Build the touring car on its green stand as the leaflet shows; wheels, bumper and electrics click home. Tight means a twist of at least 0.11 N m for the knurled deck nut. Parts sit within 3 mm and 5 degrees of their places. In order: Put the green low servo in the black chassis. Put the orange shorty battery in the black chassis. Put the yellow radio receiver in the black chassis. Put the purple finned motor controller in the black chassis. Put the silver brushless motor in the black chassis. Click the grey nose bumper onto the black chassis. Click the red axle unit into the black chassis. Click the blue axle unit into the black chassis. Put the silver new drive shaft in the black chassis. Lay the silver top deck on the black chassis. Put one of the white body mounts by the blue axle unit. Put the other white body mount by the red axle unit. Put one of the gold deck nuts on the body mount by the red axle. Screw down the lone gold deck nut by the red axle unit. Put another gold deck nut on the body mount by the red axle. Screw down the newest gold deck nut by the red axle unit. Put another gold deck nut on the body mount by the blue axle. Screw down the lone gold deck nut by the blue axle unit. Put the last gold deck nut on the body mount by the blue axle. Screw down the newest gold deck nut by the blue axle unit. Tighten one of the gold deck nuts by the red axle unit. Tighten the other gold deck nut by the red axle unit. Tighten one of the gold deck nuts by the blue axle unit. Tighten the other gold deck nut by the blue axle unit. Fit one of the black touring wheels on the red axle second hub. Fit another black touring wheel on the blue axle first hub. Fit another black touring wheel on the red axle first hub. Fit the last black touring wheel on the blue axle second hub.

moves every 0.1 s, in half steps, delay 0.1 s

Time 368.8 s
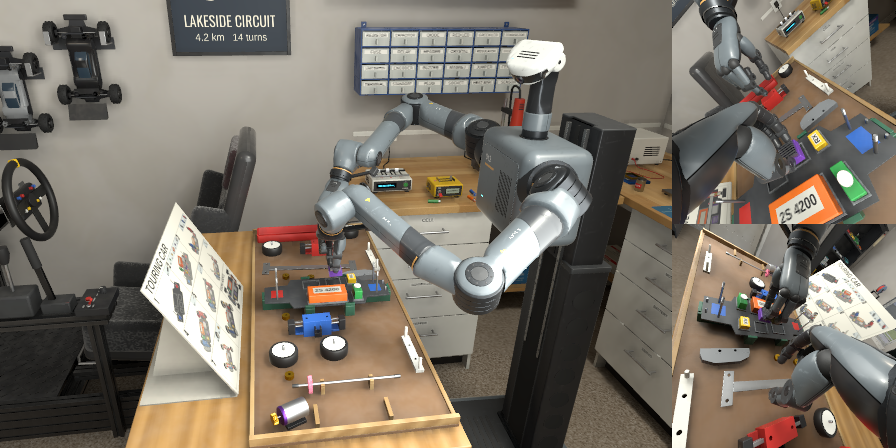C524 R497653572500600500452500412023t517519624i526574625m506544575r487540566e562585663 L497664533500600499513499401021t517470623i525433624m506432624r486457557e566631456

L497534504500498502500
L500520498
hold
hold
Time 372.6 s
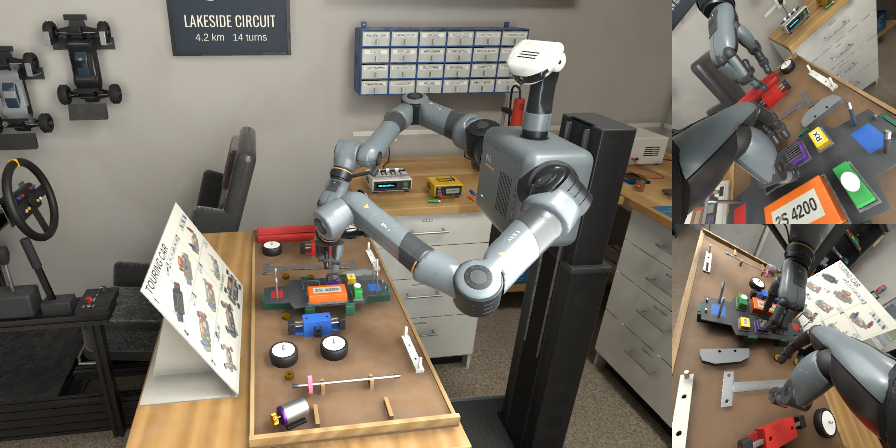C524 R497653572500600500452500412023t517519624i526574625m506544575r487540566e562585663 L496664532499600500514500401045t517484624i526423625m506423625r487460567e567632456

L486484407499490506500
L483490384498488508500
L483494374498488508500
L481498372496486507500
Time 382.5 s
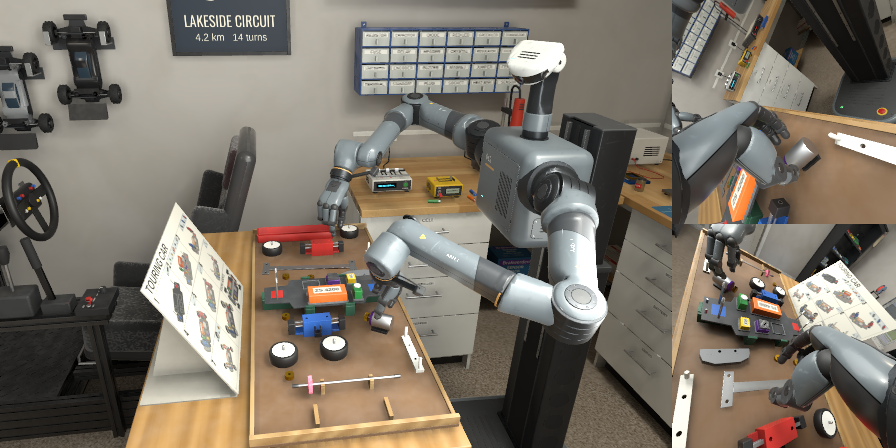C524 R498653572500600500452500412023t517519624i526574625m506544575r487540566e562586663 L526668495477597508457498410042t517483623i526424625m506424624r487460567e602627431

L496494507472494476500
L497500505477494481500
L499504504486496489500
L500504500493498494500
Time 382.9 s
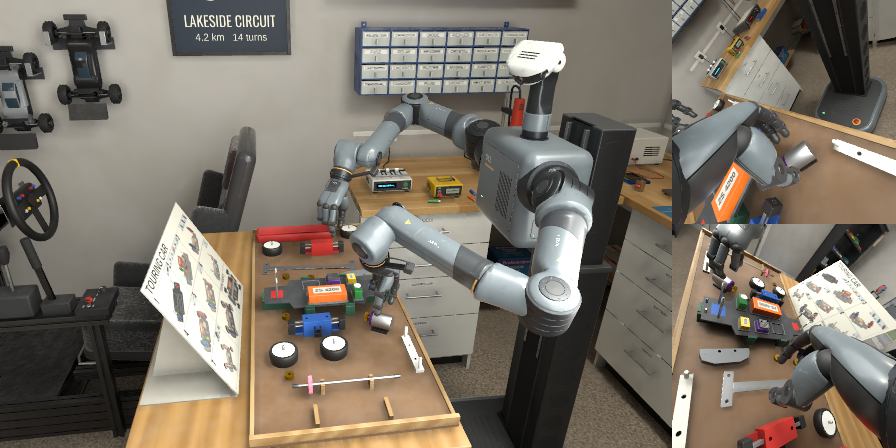C524 R497653572500600500452500412023t517519624i526574625m506544575r487540566e562586663 L526667495492599491459488410049t517486623i527420625m506420624r487460567e591625434

hold
hold
hold
hold
hold
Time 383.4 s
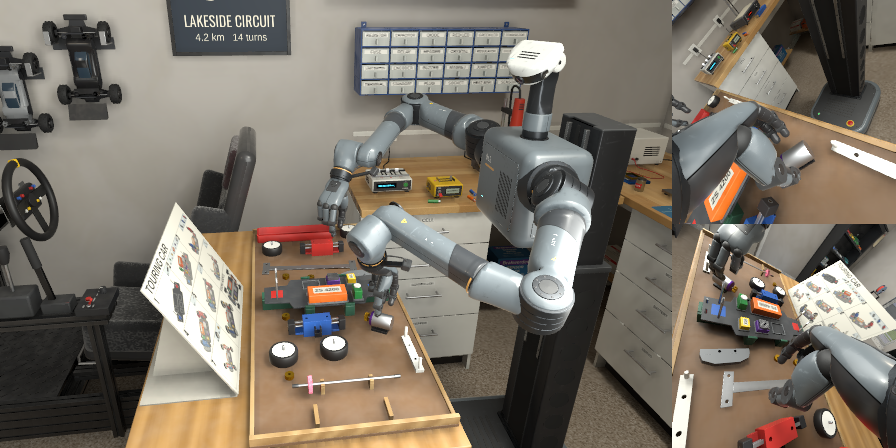C524 R497653572500600500452500412023t517519624i526574625m506544575r487540566e562586663 L526668495495599488460486410050t517486623i527420625m506420624r487460567e590625435

hold
L502502500
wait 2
L500500500
hold
L500512500500502500500
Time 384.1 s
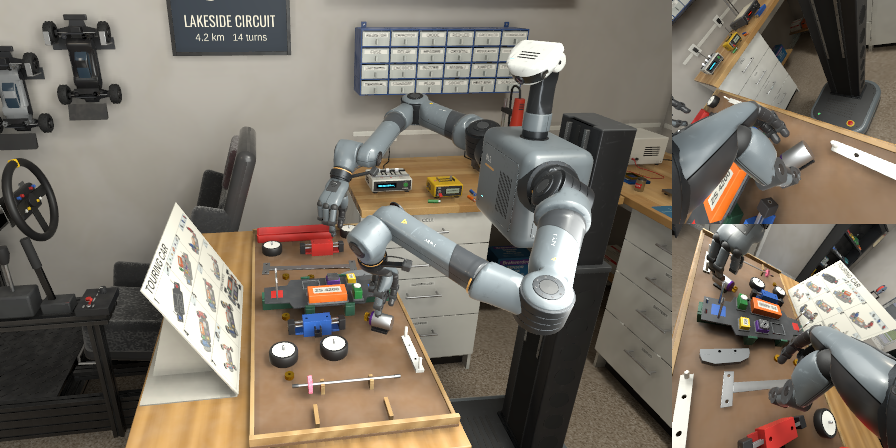C524 R497653572500600500452500412023t517519624i526574625m506544575r487540566e562586663 L526668495494599488460486410050t517486623i527420625m506420624r487460567e590626434

L500532500502504500500
L500544500
L498542500
L500528500500500500500
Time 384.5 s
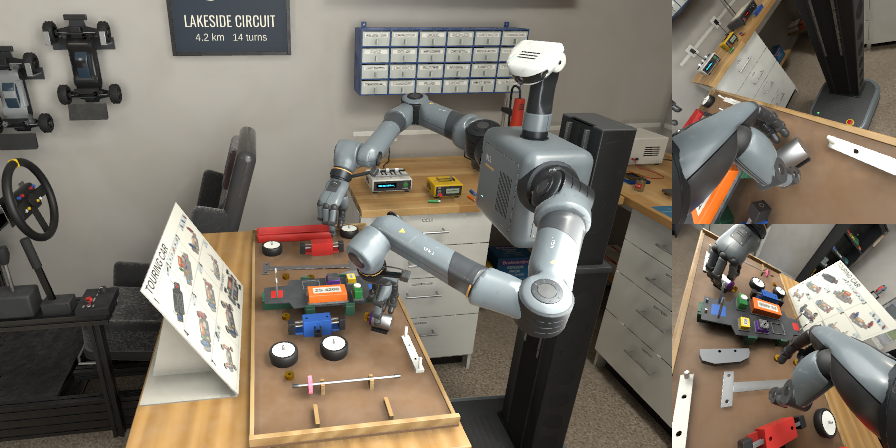C524 R497653572500600500452500412023t517519624i526574625m506544575r487540566e562586663 L526675495494599489458487410050t517486623i527420625m506420624r487460567e590628435

L500512500
hold
hold
L502500500t500493500i499506500m500505500
Lt500488500i499511500m500511500
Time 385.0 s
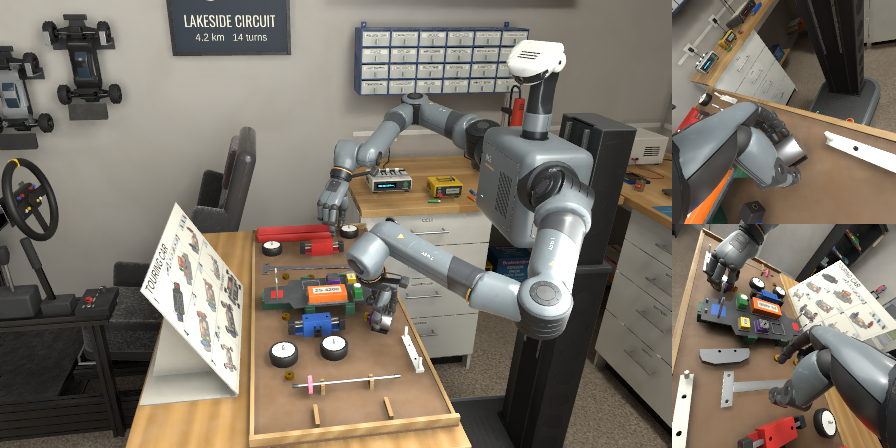C524 R497653572500600500452500412023t517519624i526574625m506544575r487540566e562586663 L526678495494599489458487410049t517486623i527420625m506420624r487460567e591629436

L500500500t500488500i499512500m500512500
Lt500496500i500502500m500501500
Lt501486497i500505498m500504498r500500498
Lt503472491i499512496m500510495r500500497
Lt504465487i499517495m500516494
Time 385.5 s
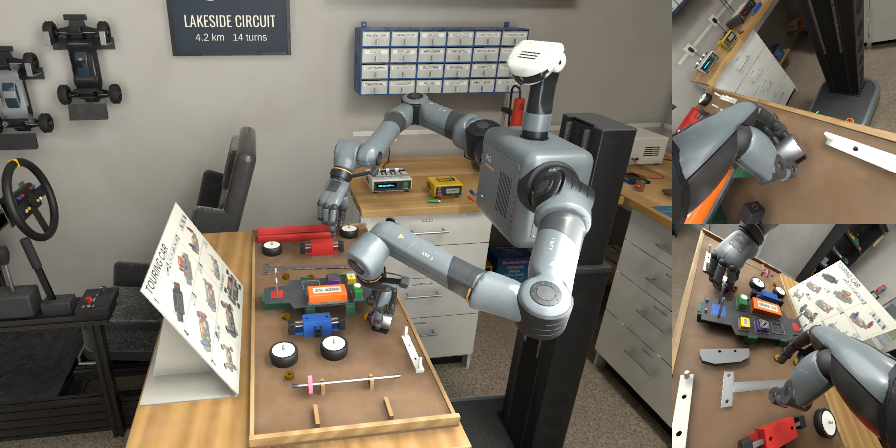C524 R497653572500600500452500412023t517519624i526574625m506544575r487540566e562586663 L526678495494599489458487410031t516476623i526428624m506428624r487460566e591629436

Li499517495r500500497
Lt504466487i498520495m500518494r500500497
Li498521494
Lt505466486r500500497
Lt505465486i498520494
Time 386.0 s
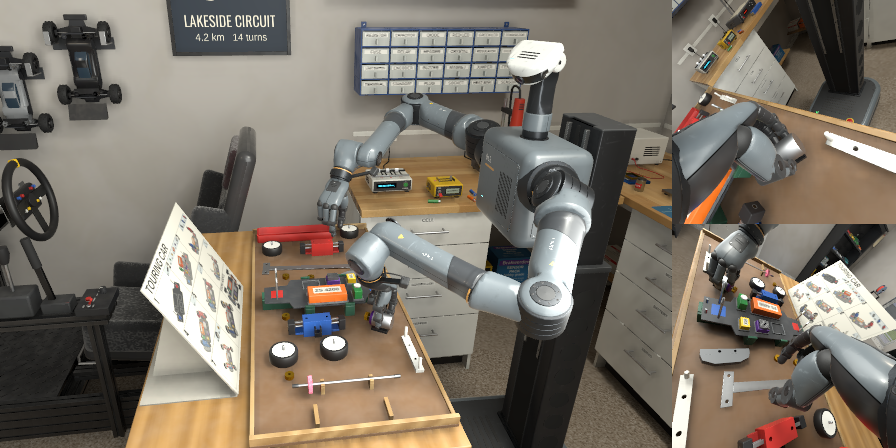C524 R497653572500600500452500412023t517519624i526574625m506544575r487540566e562586663 L526678495494599489458487410029t516475623i526429624m506429624r487460562e591629436

hold
L500494500t505466487i498519495r500499497
L500482500
L497462504
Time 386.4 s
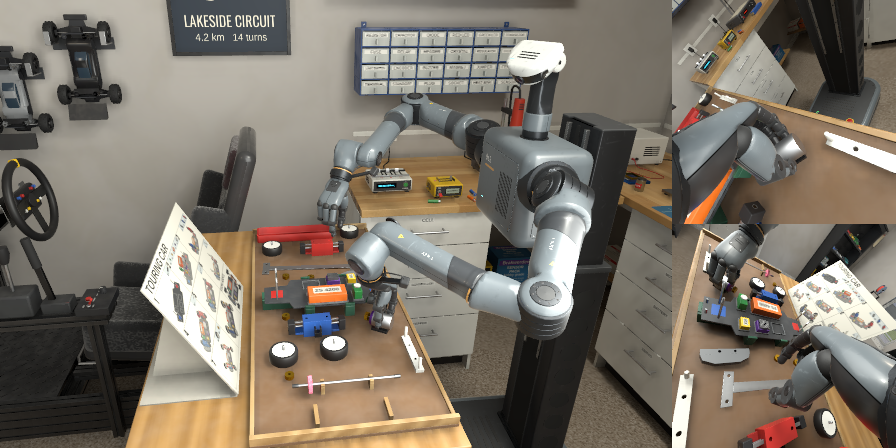C524 R497653572500600500452500412023t517519624i526574625m506544575r487540566e562586663 L526677495494599489458487410029t516475623i526429624m506429624r487459559e591629436

L493440507500498500500t505467487m500516494r500499499
L476426520500490500500t505468488i499518495
L449428539500480500500t505469489i499517495m500515495r500499499
L429440557500474500500
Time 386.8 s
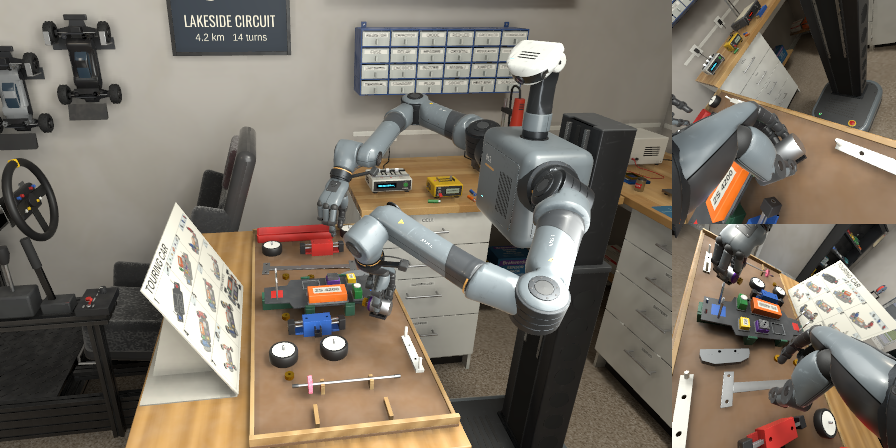C524 R498653571500600500452500412023t517519624i526574625m506544575r487540566e562586663 L524666497495599488461487409029t516475623i526430625m506429624r487458557e587626436

L415458567500468500500t504470489
L410474572500466500500
L408486573500464500500
L408496573502464502500
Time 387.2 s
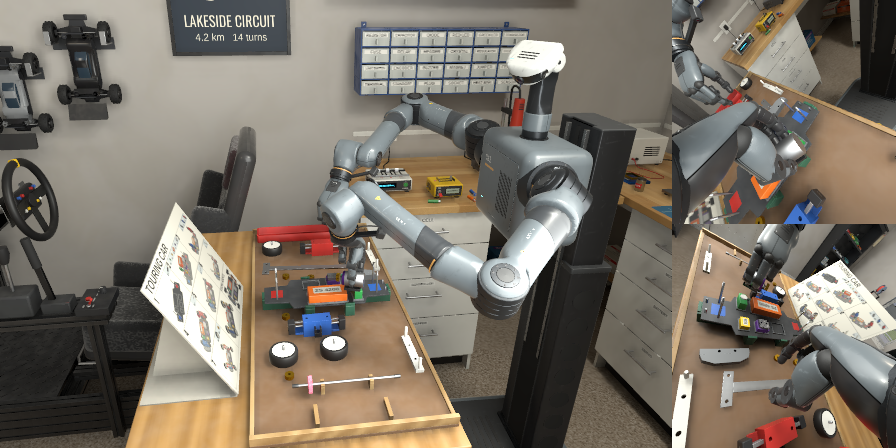C524 R497653572500600500452500412023t517519624i526574625m506544575r487540566e562586663 L506657510498599487482487403029t516475623i526430625m506429624r486458556e572625446

L408508573502466502500
L419526565500470502500
L439540551499476504500
L461544531501484504500
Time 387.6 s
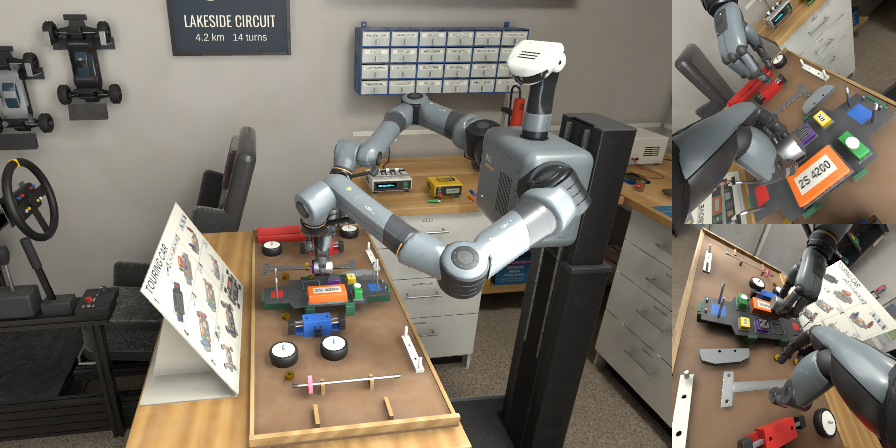C524 R497653572500600500452500412023t517519624i526574625m506544575r487540566e562586663 L487658526501599487506487401029t516475623i526430625m506429624r486458556e559624462

L484536511
L496524499
L500510498500500502500
L500502500
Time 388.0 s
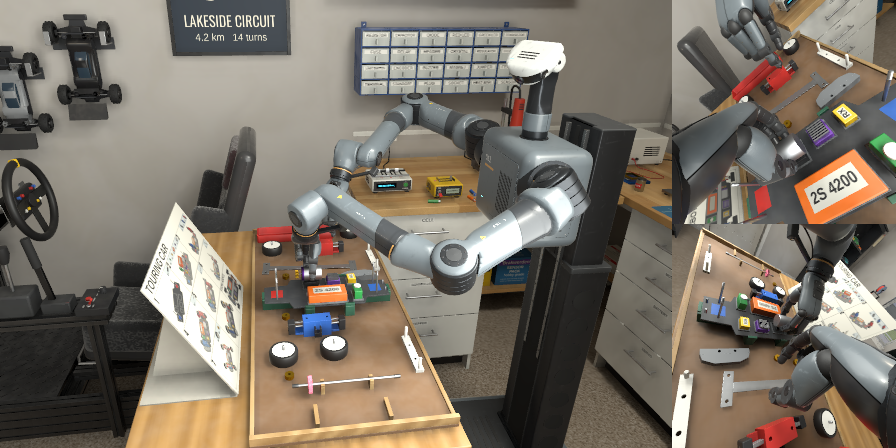C524 R497653572500600500452500412023t517519624i526574625m506544575r487540566e562586663 L482666530501599487513487402029t516475623i526430625m506429624r486458556e557626466

hold
hold
hold
hold
L500504500502500502500
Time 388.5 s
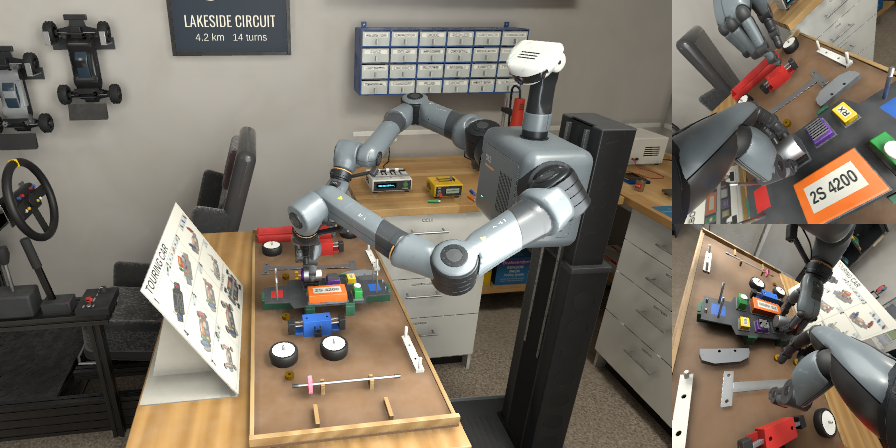C524 R497653572500600500452500412023t517519624i526574625m506544575r487540566e562586663 L482666530501599487513487402029t516475623i526430625m506429624r486458556e557626466

L500508502
L500508500502500502500
L500508500
L500508500
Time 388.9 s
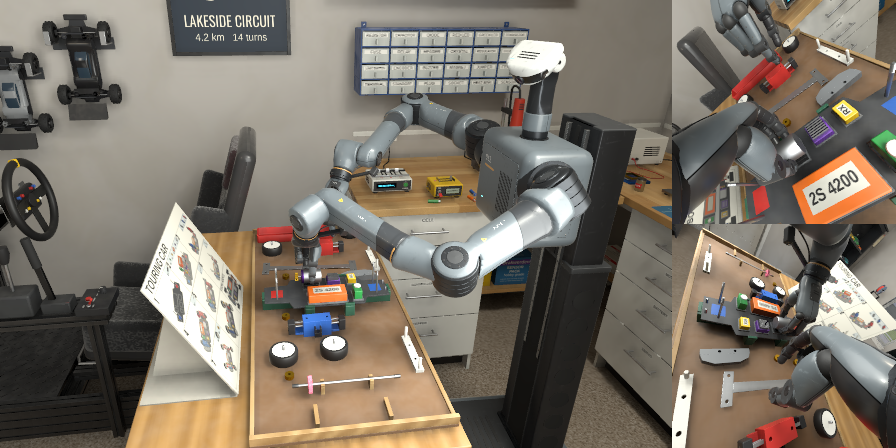C524 R497653572500600500452500412023t517519624i526574625m506544575r487540566e562586663 L482668530499599488514488402029t516475623i526430625m506429624r486458556e558627466

L500510500
hold
L500510500500500500500
hold
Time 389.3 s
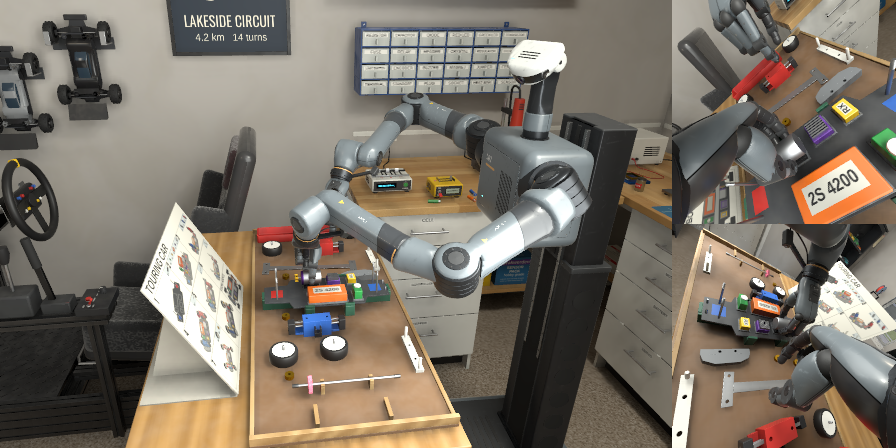C524 R498653572499600500452500412023t517519624i526574625m506544575r487540566e562586663 L482668530499599489514489402029t516476623i526430624m506430624r486458556e558627466

Li499515496m500513496
L500508500
L501506496
L501502494
L501502494
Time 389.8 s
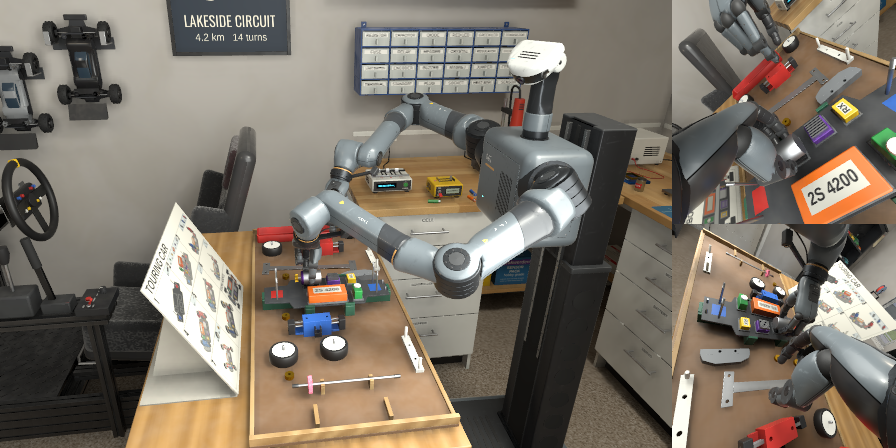C524 R498653572500600500452500412023t517519624i526574625m506544575r487540566e562586663 L482668530498599489513489401029t516476623i526430624m506430624r486458556e558627466

L503500495498498500500
L504496499500494500500e504496491
L506498501500494500500
L503498505500496500500
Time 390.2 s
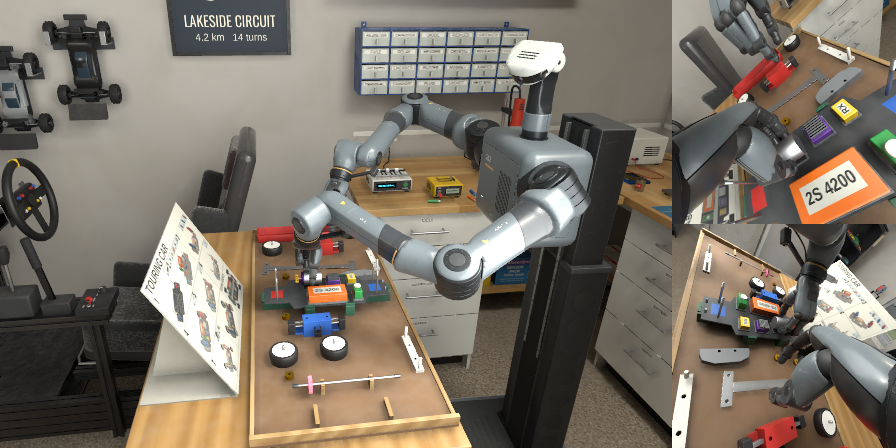C524 R497653572500600500452500412023t517519624i526574625m506544575r487540566e562586663 L482668529499599489516489402029t516476623i526430624m506430624r486458556e559627465

L501500506t505470490i499515496
L498498508m500513495
L494498507500504500500
L493498505500508500500
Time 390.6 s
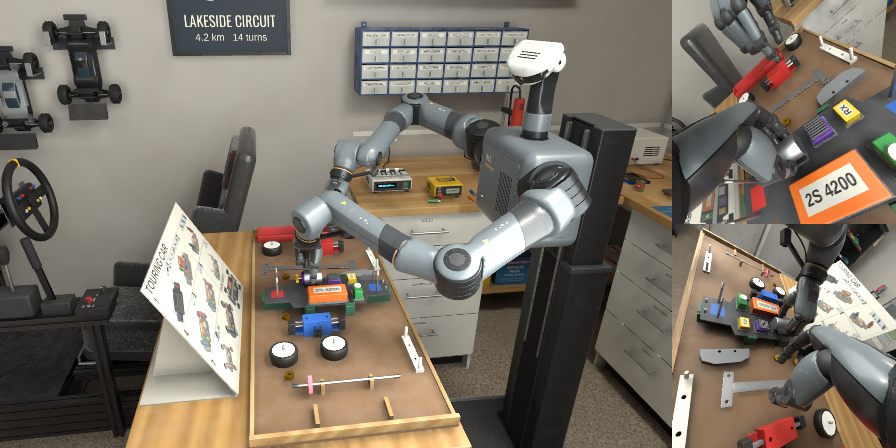C524 R497653571500600500452500412023t517519624i526574625m506544575r487540566e562586663 L482669530499599488517489402029t516476623i526430624m506430624r486458556e559627465

L492498500500510500500
L495498497500510500500
R500500502 L495498495
L497500493
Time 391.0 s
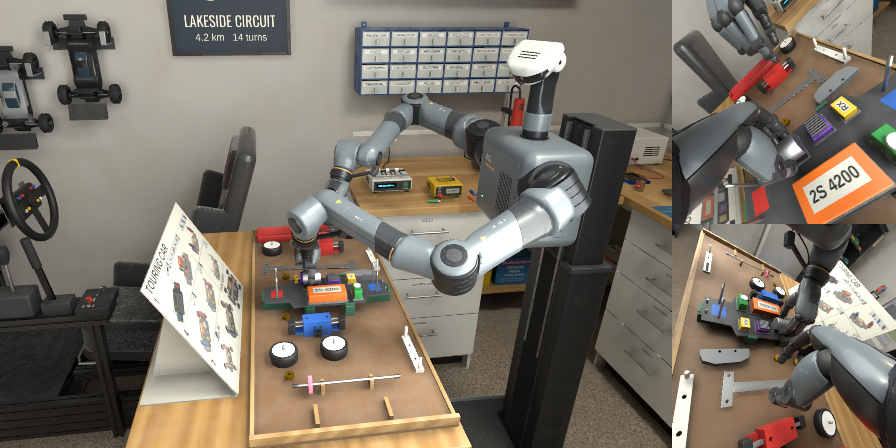C524 R498653572500600500452500412023t517519624i526574625m506544575r487540566e562586663 L481669530499599488510488401029t518476623i526430624m506430624r486458556e557626467

L502500492
L503500495
L502500498500496500500
L502502500500494500500
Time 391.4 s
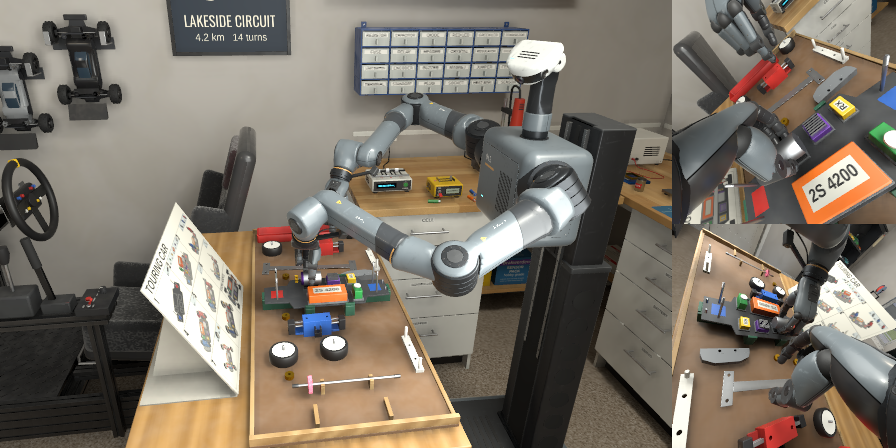C524 R497653572500600500452500412023t517519624i526574625m506544575r487540566e562586663 L482669529499599488510489401029t518475623i526430624m506430624r486458556e558626466

L500504502500494502500
L500504502
Lt502470490
hold
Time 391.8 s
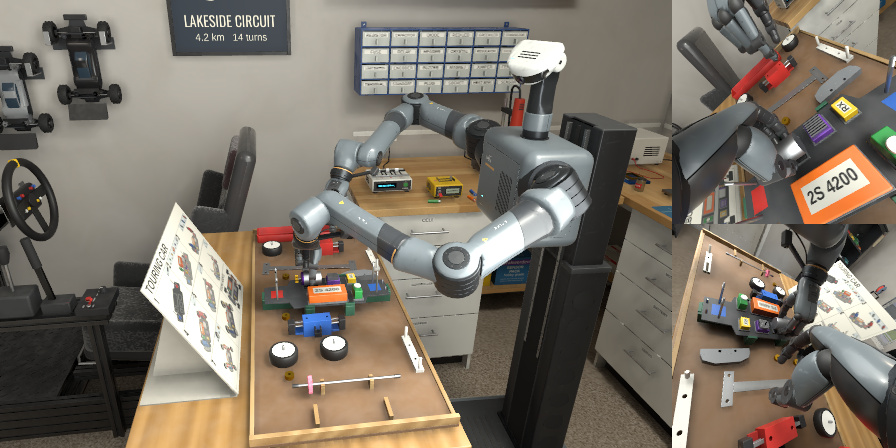C524 R498653572500600500452500412023t517519624i526574625m506544575r487540566e562586663 L482669529498599488514489402029t517475623i526430624m506430624r486458556e558627466

hold
L500512500
L500518498
L500524498
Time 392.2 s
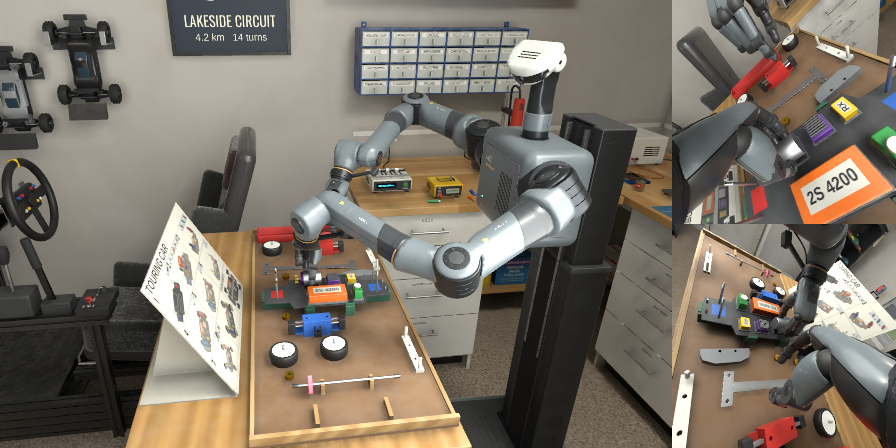C524 R498653572499600500452500412023t517519624i526574625m506544575r487540566e562586663 L482669529498599488514489402029t516476623i526430624m506430624r486458556e558627466

L500530498500498498500
Lt504468489i499516496
Lt505466487i499517495m500515494
Lt505464486i499518495m500517494
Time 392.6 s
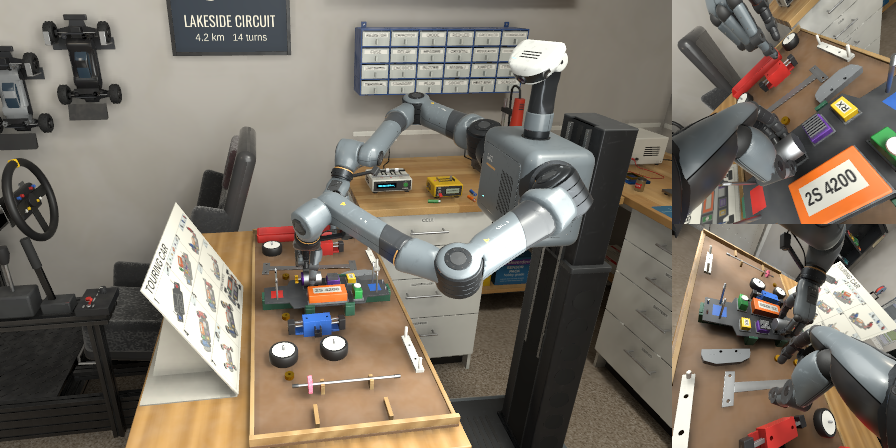C524 R498653572499600500452500412023t517519624i526574625m506544575r487540566e562585663 L482670530498599488515489402029t516475623i526430624m506430624r486458556e558627465

Lt505463485
Lt506462484i498519494m500517493
L498514498
L498504498t504470490i499514496m500513495
L498504498t501490498i500505499m500505499
Lt500501500i500499500m500500501
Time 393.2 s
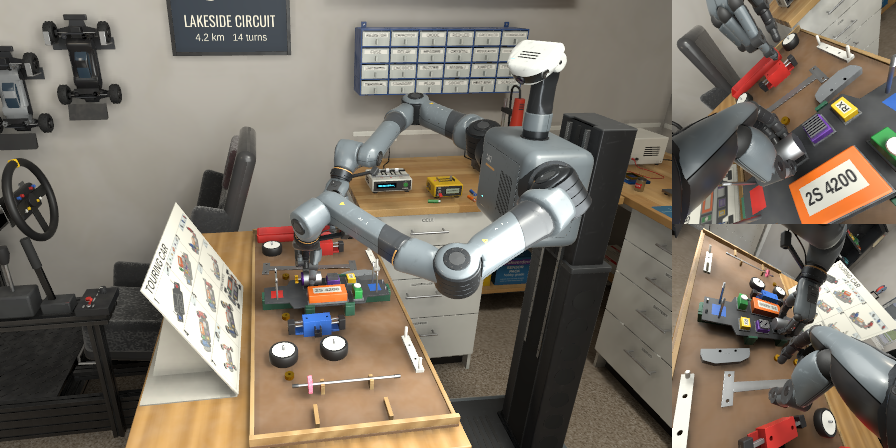C524 R498653572500600500452500412023t517519624i526574625m506544575r487540566e562586663 L482669530499599488514489402030t516476623i526430624m506429624r486458556e558627465

L500504498t500501500m500499500
Lt500502500i500499500m500499500
Lt500502500i500498500m500498499
Lt500505500i500496500m500496500r500501502
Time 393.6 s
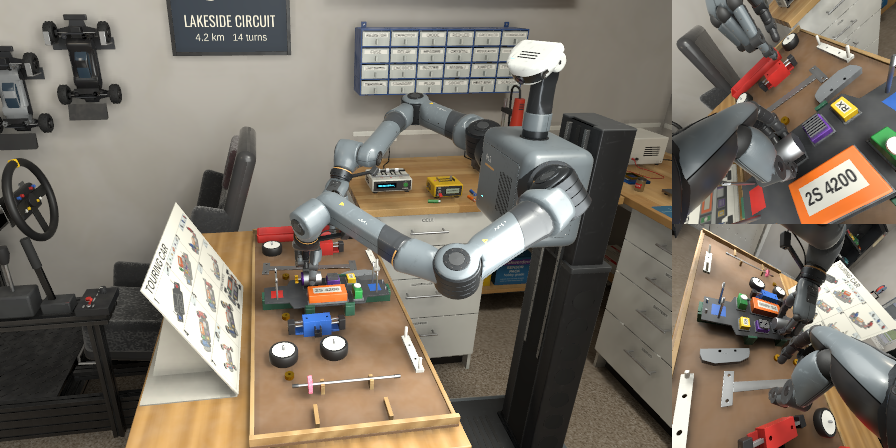C524 R497653572500600500452500412023t517519624i526574625m506544575r487540566e562586663 L482670529499599488514489402034t516478623i526428624m506428624r486458556e558627465

Li500495500m500495500r500501505
Lt501503500i500497500m500497500r500501505
Li500500501m500500501r500501505
Li500501500r500501505
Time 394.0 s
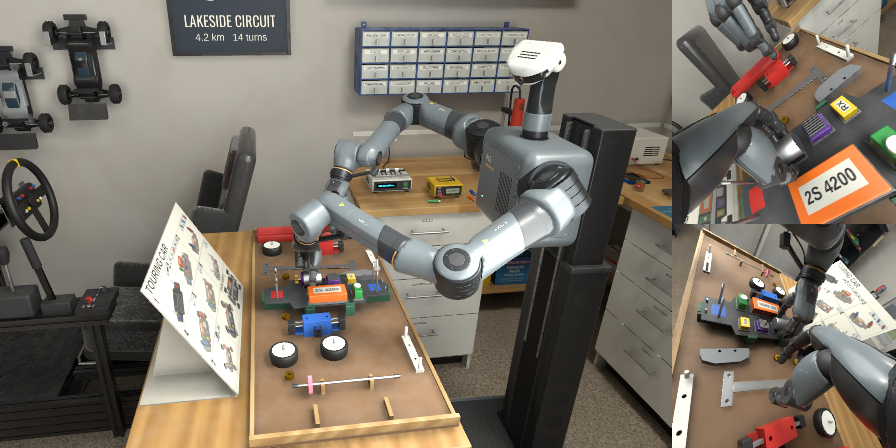C524 R497653572500600500452500412023t517519624i526574625m506544575r487540566e562585663 L482670529499599489514489402042t516482623i526424625m506423624r487459561e559628465

Lr500501505
hold
hold
L500488500
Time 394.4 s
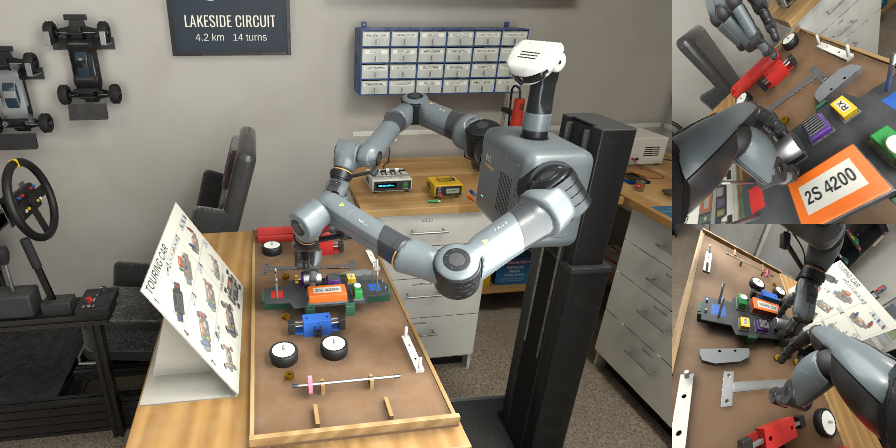C524 R497653572500600500452500412023t517519624i526574625m506544575r487540566e562586663 L482670529499599489514489402041t517482623i526425624m506424625r487460566e559628465

L500474500
L500448500
L498430498500496500500
L493424486500482500500
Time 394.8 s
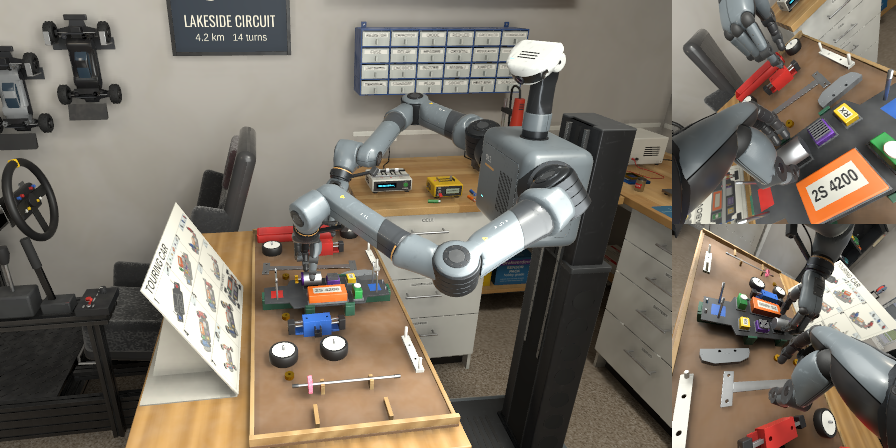C524 R497653572500600500452500412023t517519624i526574625m506544575r487540566e562586663 L482662529499599488515489402041t517482623i526425624m506424625r487460566e558626465

L487432475502466498500
L480446465504452501500
L476462458506442501500
L475474454506438501500
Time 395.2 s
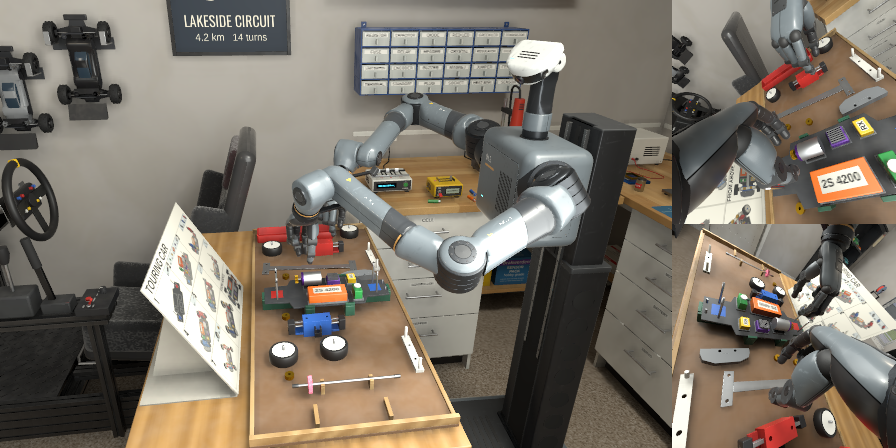C524 R497653572500600500452500412023t517519624i526574625m506544575r487540566e562586663 L479649524501600490542491410041t517482623i526425624m506424625r487460566e558621461

L474484456505436503500e520498469
L476494456504436503500
L476502456504436503500
L476514456503438505500
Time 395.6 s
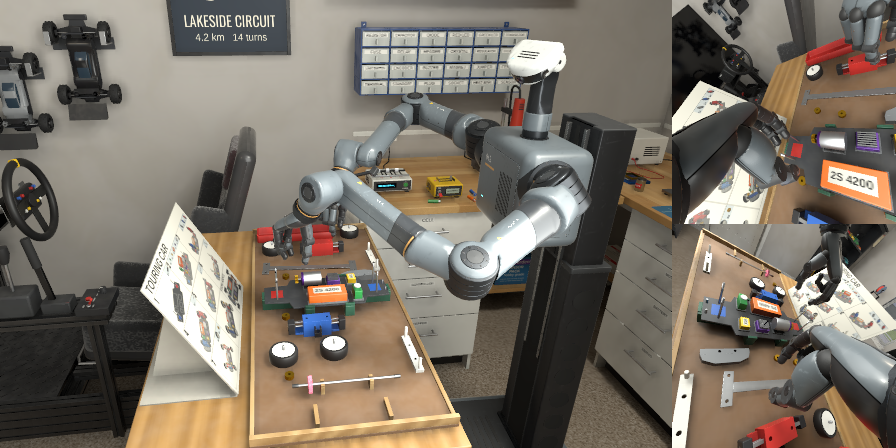C524 R497653572500600500452500412023t517519624i526574625m506544575r487540566e562585663 L473646514503600495579495439041t517482623i526425624m506424625r487460566e562621455

L476528456503440505500
L479552461503444505500
L482572470501454504500
L489582482500470502500
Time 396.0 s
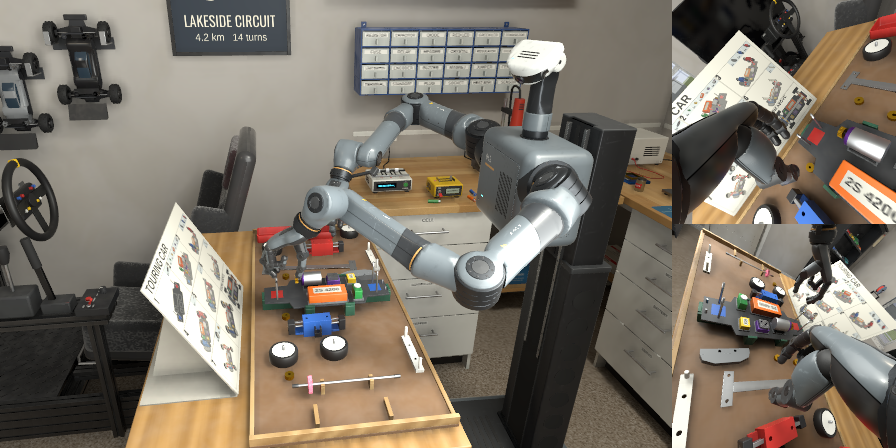C524 R497653572500600500452500412023t517519624i526574625m506544575r487540566e562585663 L468654505501600499597499477041t517482623i526425624m506424625r487460566e566626453

L494578491500486502500
L498560498500494502500
L500536498
L502518500
